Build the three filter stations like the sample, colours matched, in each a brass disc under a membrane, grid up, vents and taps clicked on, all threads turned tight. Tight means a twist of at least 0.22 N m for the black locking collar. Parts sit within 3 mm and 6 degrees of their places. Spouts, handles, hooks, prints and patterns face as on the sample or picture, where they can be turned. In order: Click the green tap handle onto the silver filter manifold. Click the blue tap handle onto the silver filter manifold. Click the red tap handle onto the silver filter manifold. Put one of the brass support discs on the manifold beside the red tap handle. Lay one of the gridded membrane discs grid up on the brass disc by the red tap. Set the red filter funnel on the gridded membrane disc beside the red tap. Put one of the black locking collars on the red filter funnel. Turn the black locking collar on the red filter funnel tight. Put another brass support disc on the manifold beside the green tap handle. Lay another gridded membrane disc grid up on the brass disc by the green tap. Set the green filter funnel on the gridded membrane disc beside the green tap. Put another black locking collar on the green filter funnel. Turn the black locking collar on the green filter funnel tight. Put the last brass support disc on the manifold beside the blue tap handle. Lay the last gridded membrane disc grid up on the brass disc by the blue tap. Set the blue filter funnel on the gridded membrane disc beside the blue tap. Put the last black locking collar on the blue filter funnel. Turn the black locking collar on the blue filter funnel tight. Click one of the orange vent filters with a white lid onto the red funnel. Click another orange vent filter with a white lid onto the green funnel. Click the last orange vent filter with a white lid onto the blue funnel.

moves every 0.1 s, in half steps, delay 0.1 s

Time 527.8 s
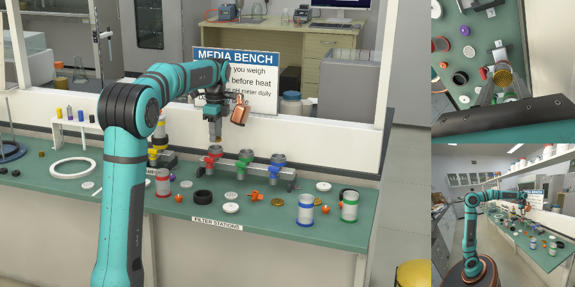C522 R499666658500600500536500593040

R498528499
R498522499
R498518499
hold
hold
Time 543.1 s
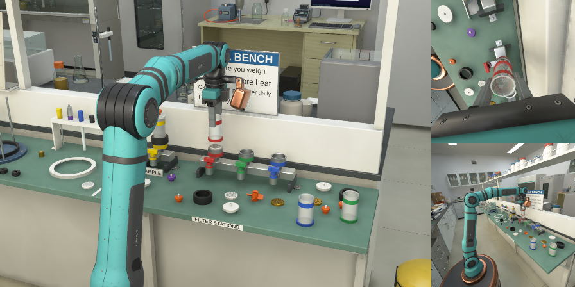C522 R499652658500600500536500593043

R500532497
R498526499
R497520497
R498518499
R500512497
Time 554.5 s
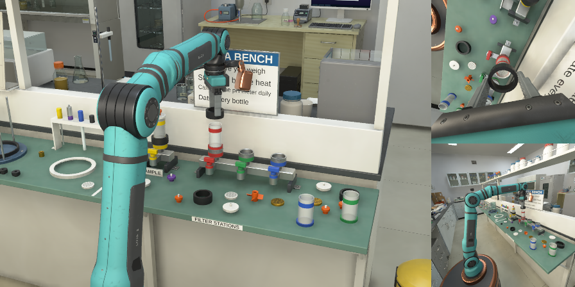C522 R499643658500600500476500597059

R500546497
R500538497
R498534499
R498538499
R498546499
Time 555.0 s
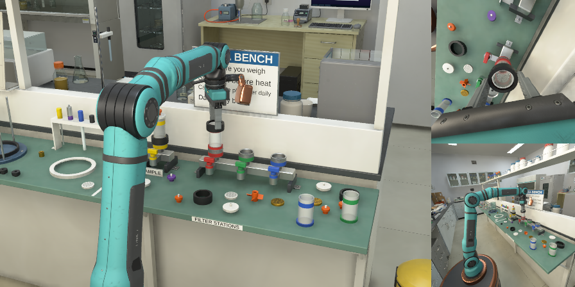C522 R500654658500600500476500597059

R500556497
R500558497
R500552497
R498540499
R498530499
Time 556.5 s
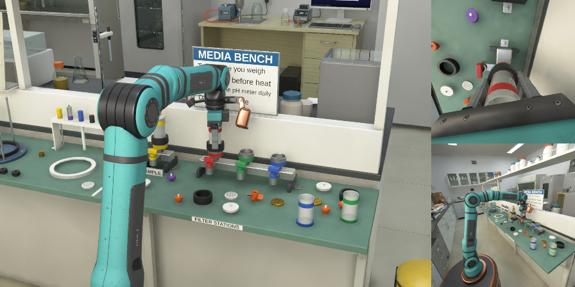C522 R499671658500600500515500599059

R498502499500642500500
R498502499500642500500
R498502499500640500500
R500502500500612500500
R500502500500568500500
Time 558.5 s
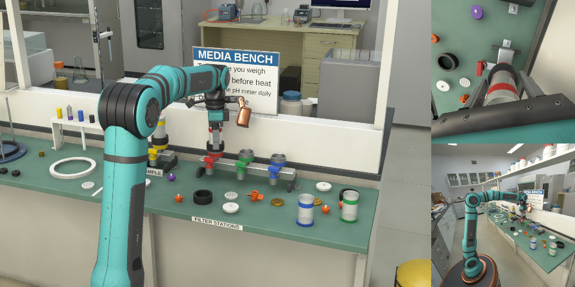C522 R499671658500600499488501599068

hold
R500498497
hold
hold
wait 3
R500498497502546501460
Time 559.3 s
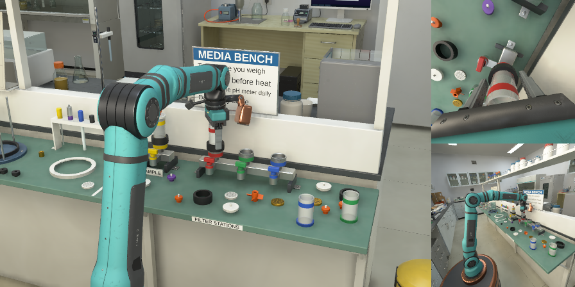C522 R499671658500600499476501597068

R500498497500590500460
R500498497500626500460
R500498497501638498490
R500496497501640498490
R500496497500640500490
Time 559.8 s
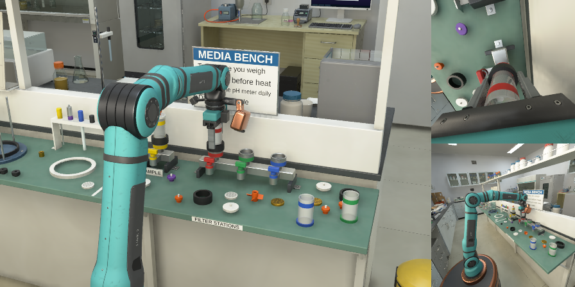C522 R499671658500600500544500590059

R501496498500640500500
R501496498500640500500
R501496498500612500500
R501496498500568500500
hold
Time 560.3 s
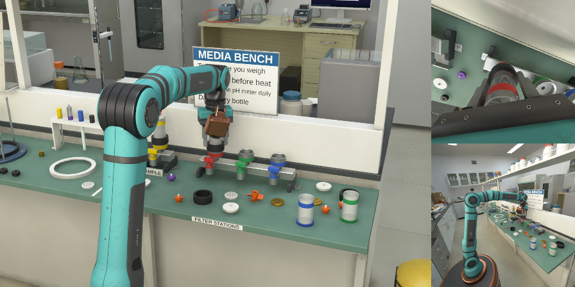C522 R499671658500600500599500516059

hold
hold
R501496498498492499510
R501496498498454499509
R500498497500410500500
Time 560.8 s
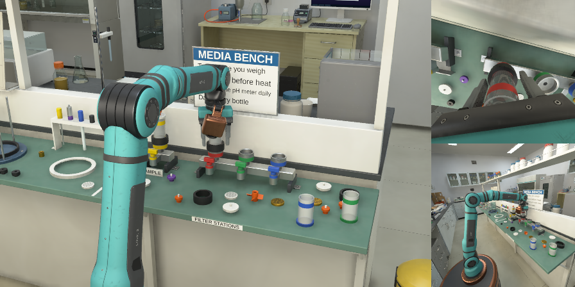C522 R500671658500600500599500512069

R498498499500376500500
R500498497500364500500
R498498499501360498500
R498498499500360500500
R498498499502360501500
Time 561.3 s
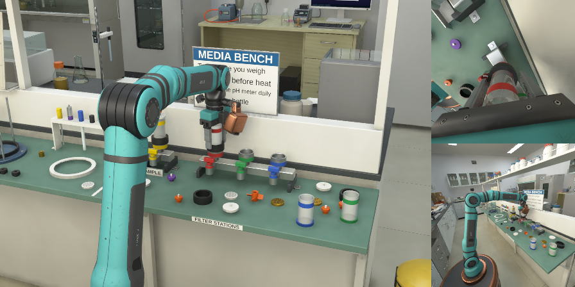C522 R500671658500600500553500585068

R498498499500360500500
R500498497500388500500
R500498497501432498500
hold
hold
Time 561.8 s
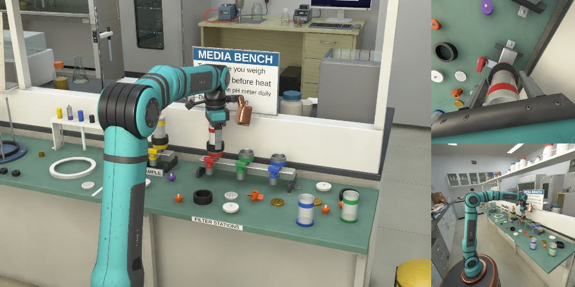C522 R499671658500600500477500597068

hold
R498496499500508500460
R498496499500546500460
R498498499500590500460
R500498497500624500490
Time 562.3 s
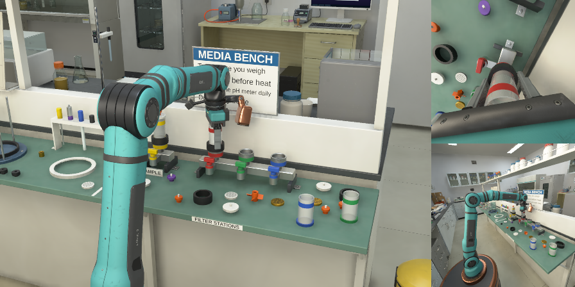C522 R499671658500600500488500599059

R500498497500636500490
R500498497500640500490
R500498497500640500500
R500498497500640500500
R501498498500638500500
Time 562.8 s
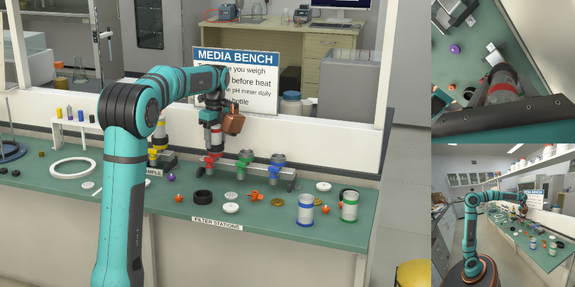C522 R499671658500600500576500565059

R501498498500612500500
R501496498500568500500
hold
hold
hold
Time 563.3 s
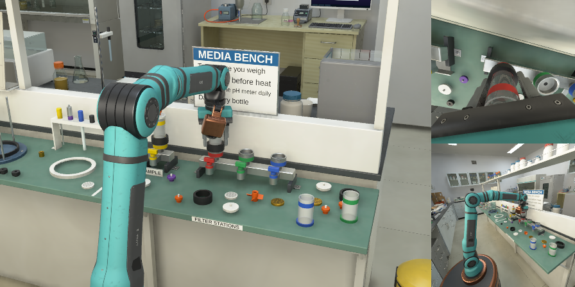C522 R499671658500600500599500510059

R501496498500492500510
R501496498500454500509
R500498500500410500500
R498498499500376500500
R498498499500364500500
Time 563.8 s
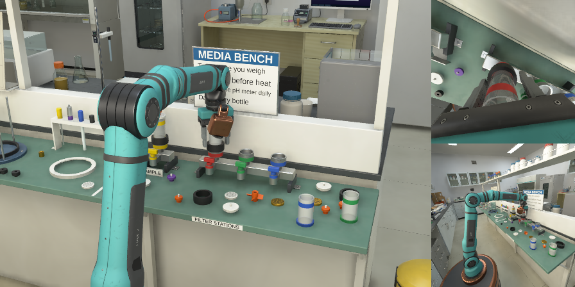C522 R500671658500600500592500539068

R498498499500362500500
R498498499500360500500
R498498499500360500500
R498498499502360501500
R498496499502388501500
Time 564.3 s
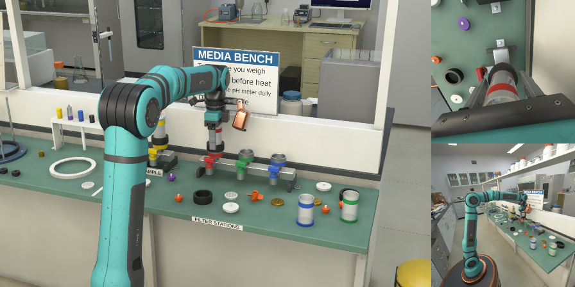C522 R499671658500600499515501599068

R500496497502432501500
hold
R500498497501494498500
hold
hold
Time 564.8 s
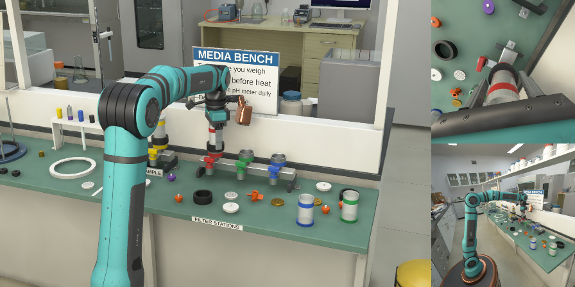C522 R499671658500600500475500597068

R498498499500546500460
R498498499500592500460
R498498499500628500460
R500498497500638500490
R500498497500640500490
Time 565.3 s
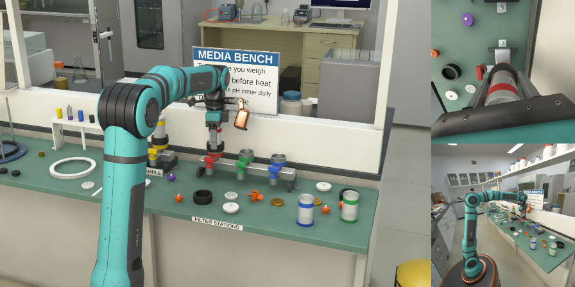C522 R499671658500600500525500597059

R498498499500640500490
R500498500500640500500
R500498500500638500500
R500498500500610500500
R500498500500568500500
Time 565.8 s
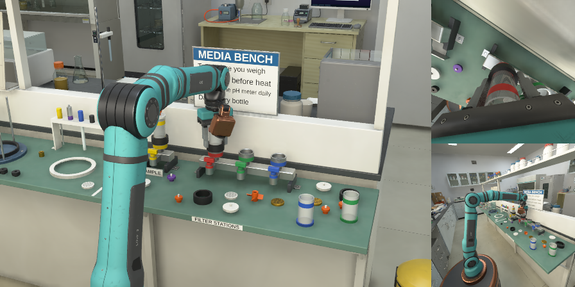C522 R499671658500600500596500530059

hold
hold
hold
hold
R500498500500454500510
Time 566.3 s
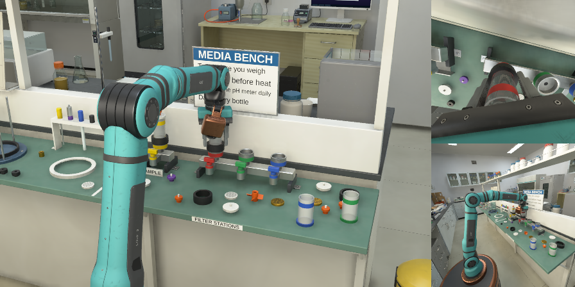C522 R499671658500600500600500510059

R500498500500408500509
R501498498500372500500
R500496497500362500500
R500496497500360500500
R498496499500360500500
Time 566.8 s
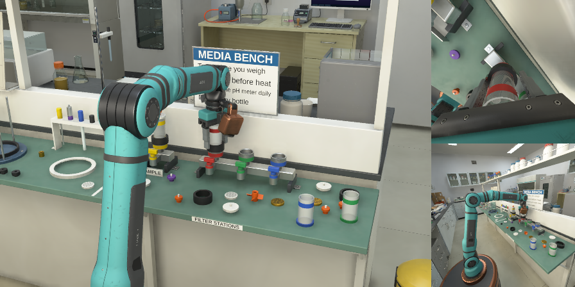C522 R500671658500600500569500572068

R498498499500360500500
R498498499502362501500
R498498499502390501500
R498498499502432501500
R500498497501472498500
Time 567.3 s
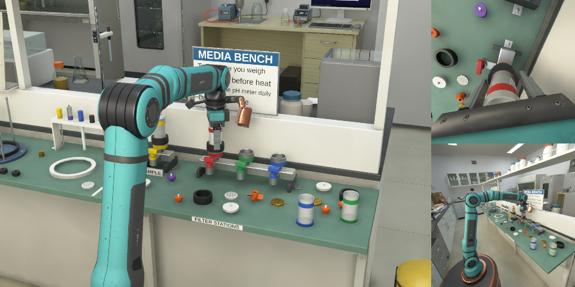C522 R499671658499600500482500598068

hold
hold
hold
R498498499500546500460
R498498499500592500460
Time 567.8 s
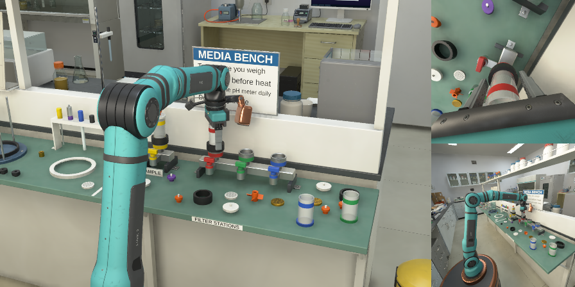C522 R499671658500600500476500597068

R498498499500628500460
R498498499500638500490
R498498499500638500490
R498498499500640500490
R498498499500640500500
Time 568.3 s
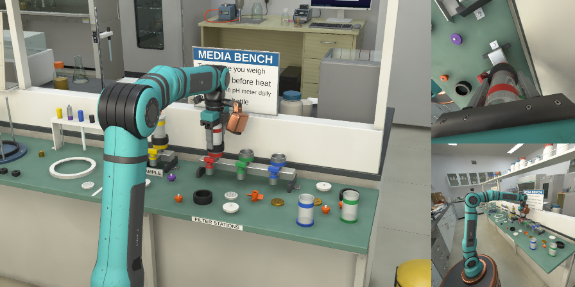C522 R499671658500600500562500579059

R498498499500640500500
R500498500500610500500
R500498500500566500500
R500496500500528500500
hold
